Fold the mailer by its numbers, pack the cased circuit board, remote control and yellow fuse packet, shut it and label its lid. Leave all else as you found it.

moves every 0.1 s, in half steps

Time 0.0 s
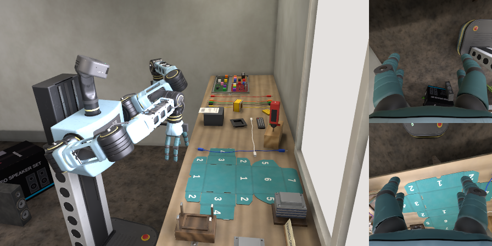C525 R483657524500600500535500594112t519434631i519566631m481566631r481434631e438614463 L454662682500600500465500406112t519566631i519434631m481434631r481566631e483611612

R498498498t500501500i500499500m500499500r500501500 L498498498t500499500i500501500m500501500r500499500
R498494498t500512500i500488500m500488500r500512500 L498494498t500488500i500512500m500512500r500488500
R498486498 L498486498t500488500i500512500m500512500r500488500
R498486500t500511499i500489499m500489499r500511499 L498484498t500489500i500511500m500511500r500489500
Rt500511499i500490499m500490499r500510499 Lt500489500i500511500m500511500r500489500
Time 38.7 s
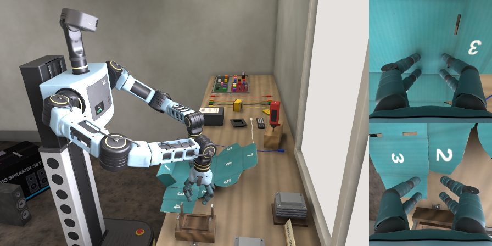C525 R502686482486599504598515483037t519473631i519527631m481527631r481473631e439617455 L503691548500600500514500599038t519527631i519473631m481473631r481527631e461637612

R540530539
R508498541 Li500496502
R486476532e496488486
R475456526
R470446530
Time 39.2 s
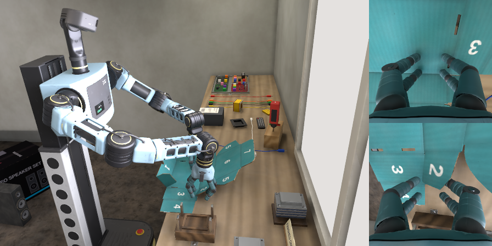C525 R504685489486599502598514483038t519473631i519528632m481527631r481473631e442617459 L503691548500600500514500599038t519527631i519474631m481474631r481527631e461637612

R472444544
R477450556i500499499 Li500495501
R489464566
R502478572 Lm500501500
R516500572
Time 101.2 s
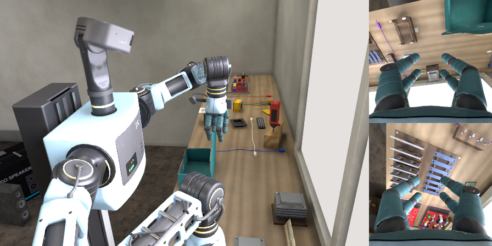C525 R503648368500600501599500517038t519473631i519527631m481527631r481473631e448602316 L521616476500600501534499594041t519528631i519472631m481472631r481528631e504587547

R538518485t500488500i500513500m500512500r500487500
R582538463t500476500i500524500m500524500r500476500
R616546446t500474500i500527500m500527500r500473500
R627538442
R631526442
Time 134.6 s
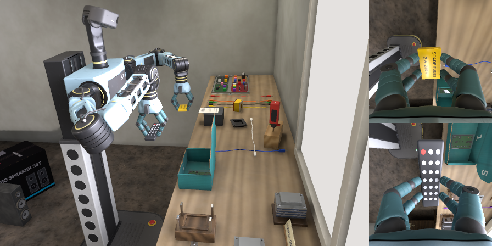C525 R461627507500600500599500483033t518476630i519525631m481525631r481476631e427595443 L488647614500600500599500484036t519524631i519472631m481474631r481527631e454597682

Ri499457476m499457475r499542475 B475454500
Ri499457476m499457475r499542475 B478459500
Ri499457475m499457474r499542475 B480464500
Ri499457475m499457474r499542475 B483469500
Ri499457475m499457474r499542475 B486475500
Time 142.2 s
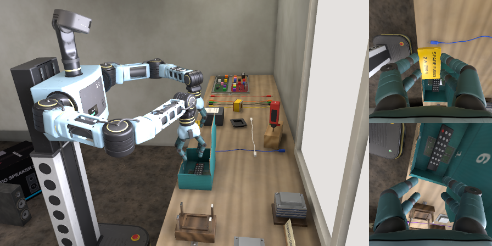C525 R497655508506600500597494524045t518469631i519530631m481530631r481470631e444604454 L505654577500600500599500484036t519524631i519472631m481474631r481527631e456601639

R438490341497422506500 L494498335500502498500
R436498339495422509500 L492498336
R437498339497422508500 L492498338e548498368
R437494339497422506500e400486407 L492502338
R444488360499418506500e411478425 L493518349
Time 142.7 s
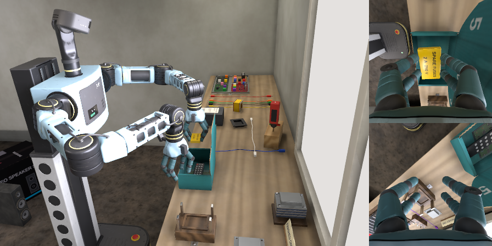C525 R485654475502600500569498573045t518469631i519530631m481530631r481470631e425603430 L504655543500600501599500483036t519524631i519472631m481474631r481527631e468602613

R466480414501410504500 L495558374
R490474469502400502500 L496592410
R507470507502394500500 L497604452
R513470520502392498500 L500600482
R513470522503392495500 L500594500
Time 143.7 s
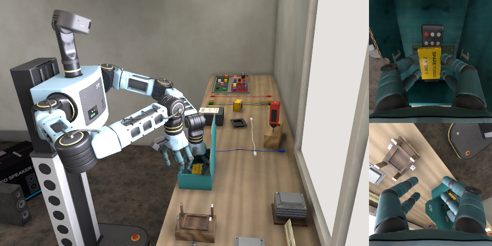C525 R486642474502600508432496573045t518469631i519530631m481530631r481470631e422598427 L503684528500600500598500483036t519524631i519472631m481474631r481527631e467615594

R506482513501438494500
R503490506
R498496502500490498500
R498498502
hold
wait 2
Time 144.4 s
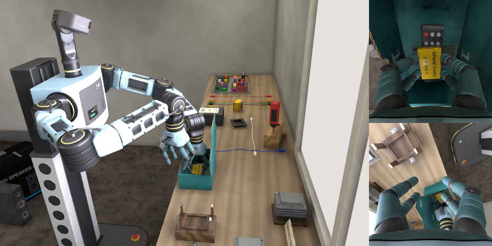C525 R487641475502600508418497558045t518469631i519530631m481530631r481470631e423598428 L503684528500600500598500483036t519524631i519472631m481474631r481527631e467615594

L499498504
R499498504
L499498504
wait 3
Rt500504500i500495500m500495500r500505500 Lt500493498i500510498m500510497r500490498
Lt500499500i500502500m500502500r500498500
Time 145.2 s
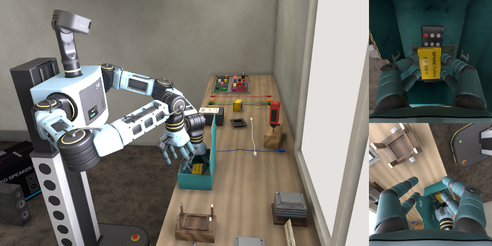C525 R487641475502600508418497558043t518470631i519529631m481530631r481471631e423598428 L503684528500600500598500483036t519525631i519472631m481474631r481527631e467615594

Rt500504500i500495500m500495500r500505500 L498498502t500502500i500498500m500498500r500502500
Rt500504500i500495500m500495500r500505500 Lt500504500i500497500m500497500r500504500
Rt500504500 Lt500504500i500496500m500496500r500505500
Rt500501500i500499500m500499500r500501500 L498498502t500503500
Rt500505499i500491498m500491498r500509498 Lt500503500i500499500r500501500
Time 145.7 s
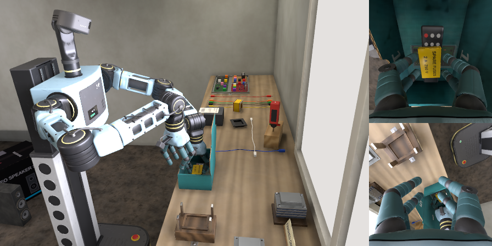C525 R487641475502600508418497558031t518476631i519523631m481523631r481477631e423598428 L503684528500600500598500483046t519529631i519468631m481470631r481532631e467615594

Rt500501500i500499500m500499500r500501500 Li500501500
Rt500505499i500492498m500492498r500508498 Li500501500m500499500
Rt500500501i500503501m500503501r500497501
L498498502
L498494502
L498486502
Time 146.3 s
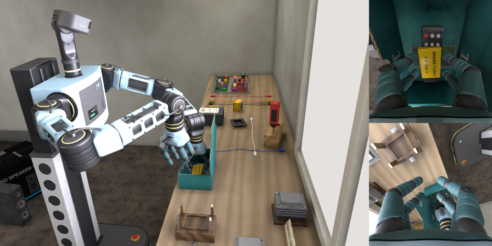C525 R487641475502600508418497558026t518478631i519521631m481521631r481479631e423598428 L503683528500600500598500483047t519531631i519468631m481469631r481532631e467615594

L498468502
L498448502
L498426502e509464507
L492410517498502502500e510456527
L481398553496502503500
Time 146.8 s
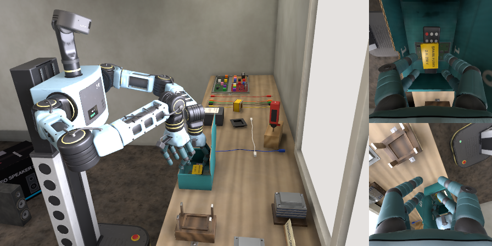C525 R487641475502600508418497558027t518478631i519522631m481522631r481478631e423598428 L503672529501600500598499483047t519531631i519468631m481469631r481532631e468610597

R505496522500494500500 L476394592492500501500
R525486565502478498500 L492394618492500501500
R549476604503464495500 L512394630490500501500
R572474615505456493500 L528396633492500503500
R594480598505452491500 L542400628492500503500
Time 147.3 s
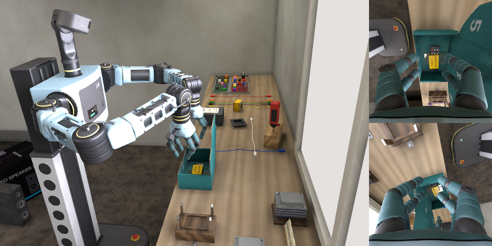C525 R494638488502599510410497543027t518478631i519522631m481522631r481478631e433597437 L503650550500600494598498482047t519531631i519468631m481469631r481532631e466602621

R620488562509450489500 L553408610492500503500
R621496528511456488500 L573426575490500503500
R584500507509472491500 L606456522486500504500e518476457
Re516494530 L613482484486500502500
R511500494 L581496475490500499500
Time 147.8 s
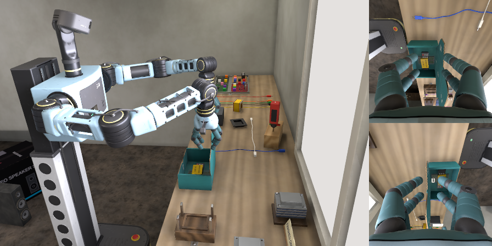C525 R513637497503599516402500519027t518478631i519522631m481522631r481478631e444596453 L518637564498599486598500482047t519531631i519468631m481469631r481532631e466596622

hold
hold
L500500500500500498500
hold
hold
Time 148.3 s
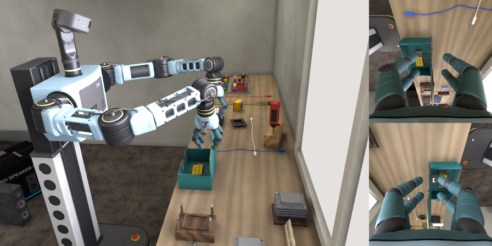C525 R514637496504599517402501518027t518478631i519522631m481522631r481478631e444595453 L526637561498598483598499482047t519531631i519468631m481469631r481532631e467595617

hold
L496498501
hold
hold
R498498498
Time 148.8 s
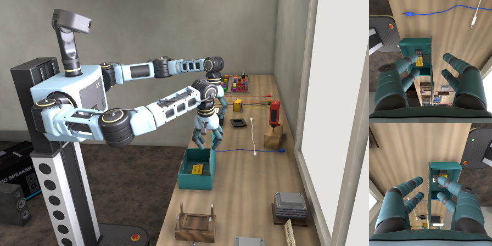C525 R514637496504598517402501518027t518478631i519522631m481522631r481478631e444595453 L526637561498598483598499482047t519531631i519468631m481469631r481532631e467595618

hold
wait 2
R498528502500498500500 L496528503t500495500i500505500m500505500r500495500
R499556504 L495556505500498500500
R499576504500498500500 L495576505t500495500i500505500m500505500r500495500
R498576502 L496576503t500495500i500505500m500505500r500495500
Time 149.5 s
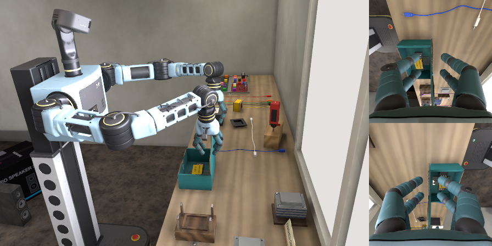C525 R514642496504598517401501517027t518478631i519522631m481522631r481478631e444599453 L525642562498598483599499483039t519527631i519472631m481472631r481528631e467599619

R498566500 L496564501t500495500i500505500m500505500r500495500
R496552499 L496550501t500496499i500506499m500506499r500494499
R498532500 L496530501t500488496i500518494m500518494r500482494
L498514500t499500500i500501500m500501500r500499500
Li500497501r500503501
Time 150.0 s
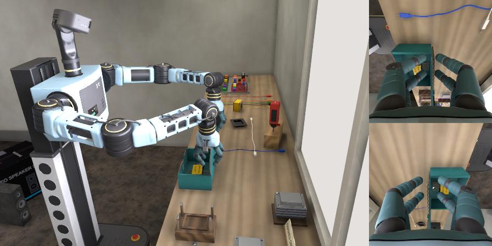C525 R515654497504599517401501517027t518478631i519522631m481522631r481478631e443603453 L525654562498598483599499483016t519517629i519485629m481485629r481515629e466603619

hold
Lt500502501
R496498499
hold
hold
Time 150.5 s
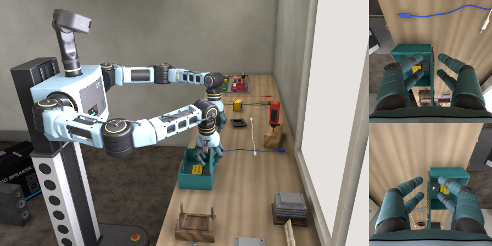C525 R514654497504598517401501517027t518478631i519522631m481522631r481478631e443603453 L525654562498598483599499483028t518522631i519478631m481478631r481522631e466603619

hold
hold
hold
L496498499
R498498500
hold
L498500498
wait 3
Rt500505500i500495500m500495500r500505500 Lt500494500i500505500m500505500r500496500
hold
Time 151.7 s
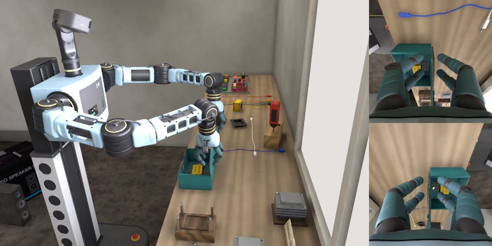C525 R515654497504598517401501517023t518481631i519520631m481520631r481480631e443603453 L525654562498598483599499483023t518519631i519480631m481480631r481520631e466603619

Rt500505500i500495500m500495500r500505500 Lt500494500m500505500r500496500
Rt500505500i500495500m500495500r500505500 Lt500494499i500505500m500505500r500496500
Rt500505500i500495500m500495500r500505500 Lt500494500i500505500m500505500r500496500
Rt500505500i500495500m500495500r500505500 Lt500495500m500505500r500496500
Rt500505500i500495500m500495500r500505500 Lt500495500i500505500m500505500r500496500
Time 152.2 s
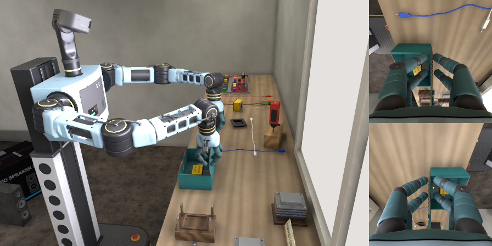C525 R515654497504598517401501517010t518488631i519513631m481514631r481487631e443603453 L525654562498598483599499483009t518511631i519486631m481487631r481515631e466603619

Rt500505500i500495500m500495500r500505500 Lt500494500i500505500m500505500r500496500
Rt500505500i500495500m500495500r500505500 Lt500494500m500505500r500496500
Rt500505500i500495500m500495500r500505500 Lt500500499i500505500m500505500r500496500
R494500501500508500500t500501500i500497500m500497500r500505500 L494498501500492500500t500502499i500500501m500501500r500496500
R490502501500522500500t500506497i500491496m500492496r500508496 L490500501500478500500i500499500m500499500r500496501
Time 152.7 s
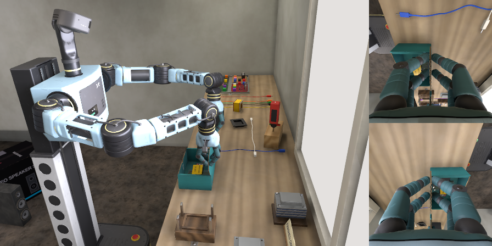C525 R514654497504598517402501518000t518493632i519509632m481509632r481492632e443603453 L525654562498598483599499484002t518509631i519491632m481492631r481510631e466603619

R484504504502542500500t500511494i500483491m500484491r500516491e491498481 L484502500500456500500i500499500r500498500
R479504507502564500500t500515491i500478487m500478487r500521487e489498475 L478502499500434500500t500494498i500510496m500510496r500494497
R473502512502584500500r500519489e486500474 L471500496498416500500t500488495i500518491m500519491r500486492
R472500516502600502500t500514493 L467500492498402500500t500485493i500523488m500524487r500481489
R473500522502608502500i500480489 L468500486498394502500i500519489
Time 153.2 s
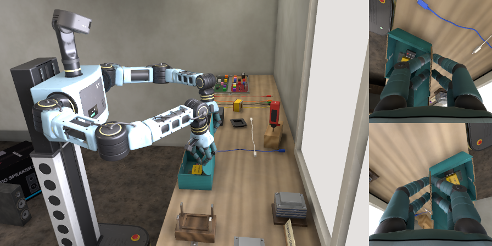C525 R510655499513598513425501566000t518493630i519507630m481508631r481494630e440603448 L521655561508598484593499538000t518508631i519495630m481493631r481507630e464604625

R478500527502610502500 L469498482498390502500e499498504
R482500529500610502500 L473498478498390502500t500485493i500518490e503496494
R486500530500606502500 L476498473498392500500e508496483
R492500529500600500500 L482500472498400500500
R496500527502588500500 L486500474498412500500
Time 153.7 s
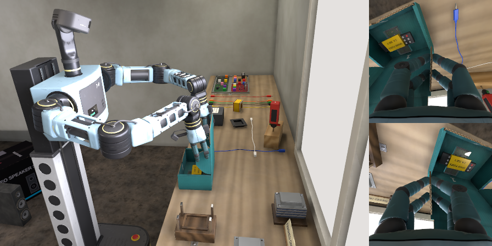C525 R507655504517598502485501599000t518493630i519507630m481507631r481494630e442603450 L516655557516598492546500589000t518508631i519495630m481494631r481507630e464604625

R497500523501572496500 L489500477498428498500
R493502519501554492500 L486502484497446492500
R484508512500534482500 L481506491496466482500
R473512510496518470500 L471512498494482471500
R465520507494508458500 L464518503492494459500
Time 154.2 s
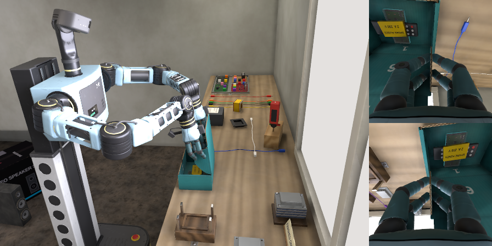C525 R505656507529596494523500597000t518493630i519507630m481507630r481494630e442605451 L513656555529596497510500600000t518508631i519494630m481494631r481507630e464605624

R459526508491502449500 L458526506491498449500
R458532506490500445500 L457532508490500445500
R459536508490500443500 L459536508490500443500
R463538507492500443500 L462538505488500443500
R467540507492500445500e485534492 L466542505488500445500e472538528
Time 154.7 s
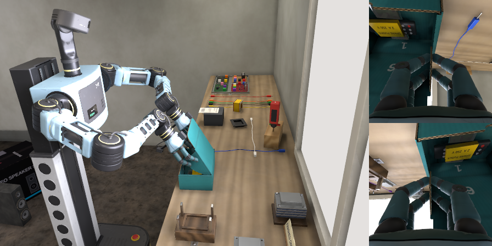C525 R498662509564576487523497597000t518493630i519507630m481507630r481494630e437610445 L505662556564576491510503599000t518508630i519495630m481494631r481507630e457611635

R471538506493498448500 L472540504491500447500e476540517
R476536505491498453500 L476540503491500453500e479542509
R480530505495500460500 L482534502493500461500e482540502
R486522504496500468500 L486528502494500469500e488530500
R490514503497500478500 L490518501497502478500e492520497
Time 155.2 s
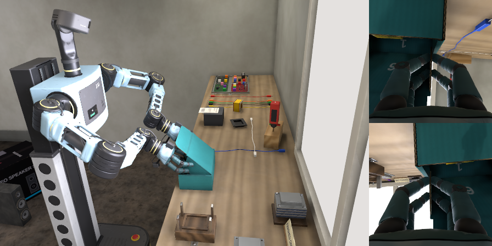C525 R494669509584553485521494598000t518493630i519507630m481507630r481494630e435617445 L502668556584553487512506599000t518508630i519494630m481494631r481507630e453619637

hold
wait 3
Rt500511495i500485492m500484492r500515492
Rt500504499i500495498m500495498r500505498
Rt500499500i500501500m500501500r500499500
Rt500497500i500503500m500503500r500497500
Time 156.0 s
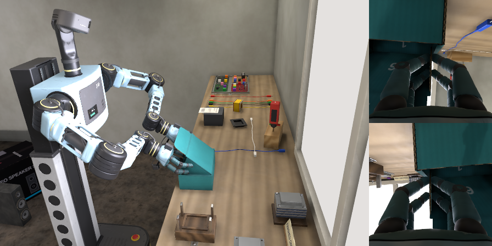C525 R494669509585550484521494598001t518491631i519508631m481508631r481491631e435619446 L501669556586550486512506599000t518508630i519494630m481494631r481507630e452620637

Rt500495500i500505500m500505500r500496500
Rt500489500i500511500m500511500r500489500
Rt500489499m500509500r500489499
Rt500491499r500493500
Rt500498500r500498500
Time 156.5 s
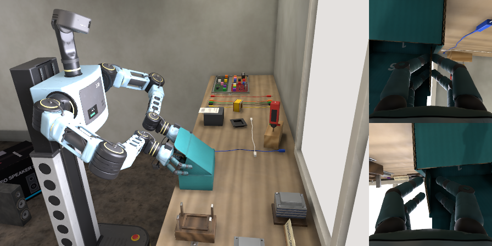C525 R494669510585550484521494598025t518478631i519519631m481518631r481481631e435619446 L501669556586550486513505599000t518508630i519494630m481494631r481507630e452620637

Rt500502500i500501500
hold
Rt500502500
R496496499
R478482501496498501500
R456462504494496501500
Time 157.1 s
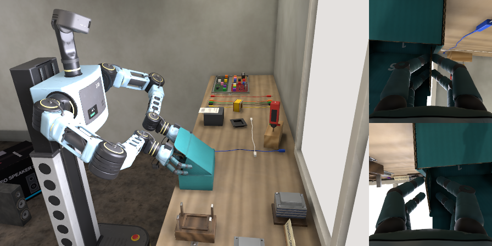C525 R493668510585550484521495598022t518481631i519519631m481519631r481481631e435618446 L501669556586550486513505599000t518508630i519494630m481494631r481507630e452620637

R429440510492494501500
R409424515488490504500
R404424521465478513500e521462507
R413432526440462520500
R438440535420450521500
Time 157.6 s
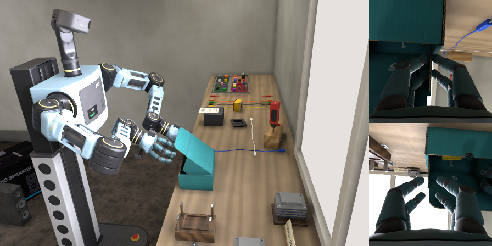C525 R476655513584553486508513599022t518481631i519519631m481519631r481481631e437613446 L501669556586550487513505599000t518508630i519494630m481494631r481507630e452620637

R463442541410446518500
R485442551407444513500
R499442555406444509500
R510452557409442511500
R520464558411442516500
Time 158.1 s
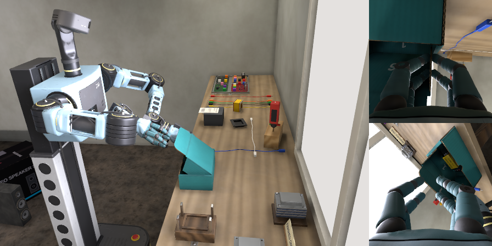C525 R472644522584552486472565571022t518481631i519519631m481519631r481481631e446598460 L501669556586550486513505599000t518508630i519494630m481494631r481507630e452620637

R529482561412442524500
R538498557419444529500
R542514539443460524500
R543524516
R538530499e500498500
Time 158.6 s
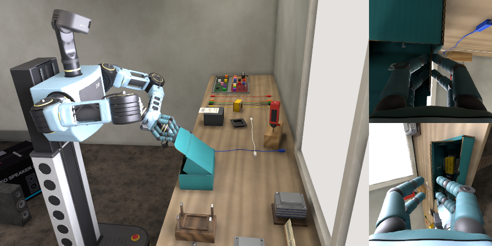C525 R480643533580558486443581511022t518481631i519519631m481519631r481481631e449587470 L501669556586550486513505599000t518508630i519494630m481494631r481507630e452620637

R531528494
R519518493500498500500
hold
R502502498
hold
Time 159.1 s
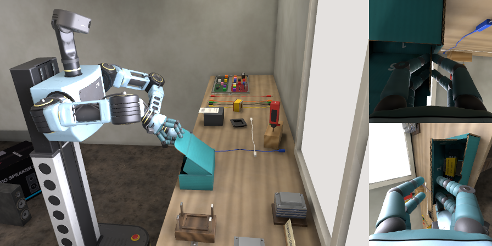C525 R485647532580558486442581509022t518481631i519519631m481519631r481481631e449588469 L501669556586550486513505599000t518508630i519494630m481494631r481507630e452620637

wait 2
R498500500500500498500t500504500i500495500m500496500r500505500 L498498500502502500500t500489495i500514493m500516492r500485493
R498500500499500496500 L498498502504504499500t500496499i500505498m500506498r500495498
Rt500504500m500496500r500505500 L498496502t500501500i500499500m500499500r500501500
Rt500504500i500495500m500496500r500505500 L494494501504502499500t500503500i500497500m500497500r500503500
Rt500504500i500495500m500496500r500505500 L482484502t500505500i500495500m500496500r500505500
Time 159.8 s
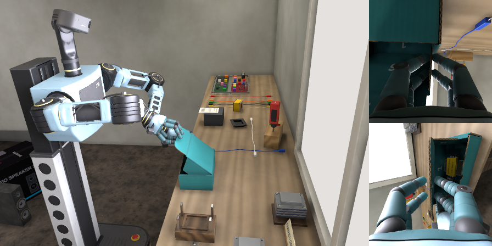C525 R485647533581557486444582509012t518486631i519514631m481515631r481487631e449588470 L501669557585550486514503599002t518510631i519492631m481491632r481509630e452620638

Rt500504500i500495500m500496500r500505500 L464470503t500517499i500482500m500482499r500517500
Rt500504500i500495500m500496500r500502500 L450458507t500520499i500479500m500479499r500520500
Rt500499500i500495500m500496500r500499500 L443454510t500515500i500483500r500516500
Rt500499500i500495500m500496500 L450464519t500506500m500491500
Ri500496500m500496500 L466476535497498505500m500497500
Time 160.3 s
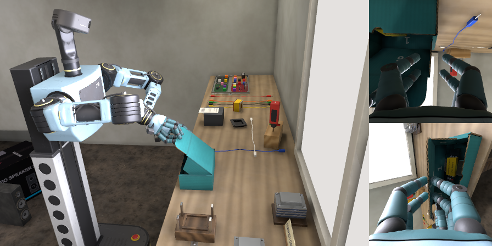C525 R485647533581557486444582509003t518488631i519507631m481509631r481489631e449588470 L493662558585550486515503599041t518530631i519473631m481472631r481528631e450618641

Rm500496500 L496490571488490528500
Rt500505498i500493497m500494497r500508497 L524496602473480556500
Rt500516492i500478486m500479487r500525487 L554486583457462570500
Rt500525485i500466473m500467475r500537475 L575472544443444572500e495444519
Rt500527483i500463468m500465471r500538470 L590462508439432571500e534464481
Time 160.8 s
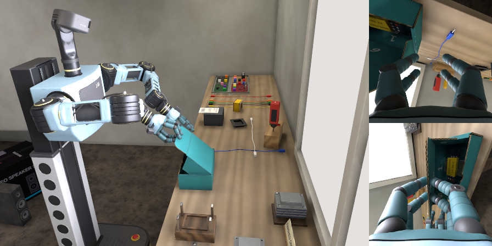C525 R485647533581557486444582509000t518490630i519503630m481504629r481491630e449588470 L498660574566574487491525597044t518530631i519470631m481470631r481530631e441607653

Rt500526484i500464469 L595462487439426567500
L593468457445424556500
Rr500537471 L591478427456424544500
L589488395468424533500
L588496373479424525500
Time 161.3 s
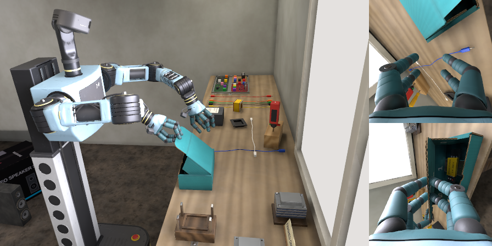C525 R485647533581557486444582509000t518491629i519503630m481504629r481491630e449588469 L516655567542589484437541566044t518530631i519470631m481470631r481530631e456606638

L586500361485424520500
L579506358486426518500e564498307
L559524369492442515500
L534546380496460515500
L512568393500480514500
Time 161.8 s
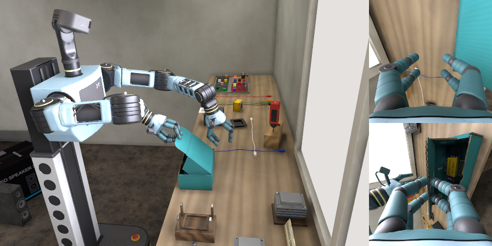C525 R485647533581557486444582509000t518491629i519503630m481504629r481491630e449588470 L533657540532594493408533521044t518530631i519470631m481470631r481530631e469607601

R500498498499500496500 L497580406502492514500
R506490497496500474500 L489582435504498512500
R514486496491500451500 L483576468503502510500
R516488496488500427500 L483556492
R512496500487500419500m500467473 L484534502502502502500
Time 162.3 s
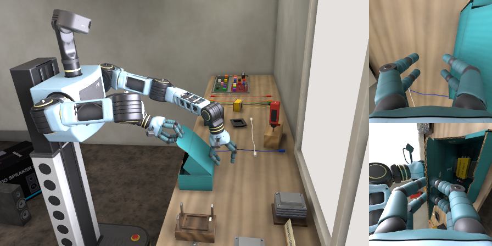C525 R487645532591537484463593506000t518490630i519503629m481503629r481491630e449588475 L533673525522597496404523516044t518530631i519470631m481470631r481530631e465611581

R503506504489500435500 L486516504
R494514503495500460500i500466471m500469475r500539469 L488506502
R490522501 L490502501
R488528502 L490500501t500501501
R490532501 L490500501
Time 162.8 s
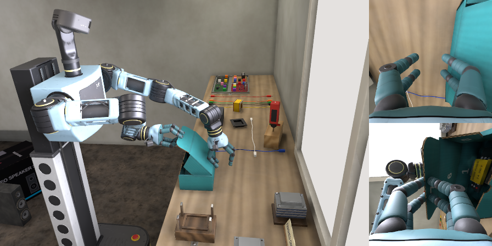C525 R487648532598509483491600502000t518489630i519501628m481502628r481490631e450595485 L531675525522597496404523516042t518528631i519470631m481470631r481529631e465613582

R494536501498500502500i500467473m500470477r500540468 L490500501r500501501
R502540500499500506500 L492502501t500503501
R510542499499500508500 L494504501t501505501r500503501
R518544496501498510500i500466472m500469474r500539469 L494506501t501508501r500506501
R524544495 L492506501t501510501r500508501
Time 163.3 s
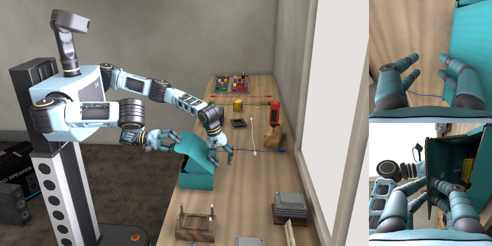C525 R485654532598510483490599502000t518490630i519502629m481502628r481490631e450600486 L530675525523597496404523516037t519523631i519470631m481470631r481524630e465613583

R527542494 Lt500512501r500510501
R525536494499500506500t500524485i500463467m500465470r500537471 Lt500512501r500510501
R520524495t500522487i500461464m500463467r500535473 L492508501t500512500r500510501
Rt500523487i500461466m500463469r500536473 Lt500512500r500510501
Lt500513500r500511501
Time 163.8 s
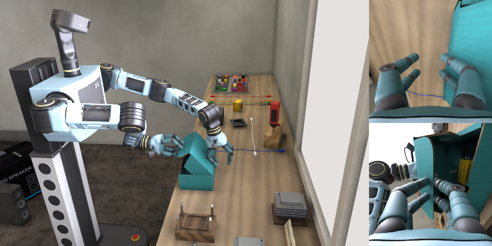C525 R488659532598510484490599503000t518492628i519505631m481506630r481492629e450603487 L530674526522598496404522516040t519526631i519470631m481470631r481527631e466613583

Lt500514500
Lr500512500
Lt500515500
R514516496500500516500t500512494i500477486m500479487r500521489 Lt499515500r500513500
R510526499504500528500t500499500i500499500m500499500r500499500 Lt499516501r500513501
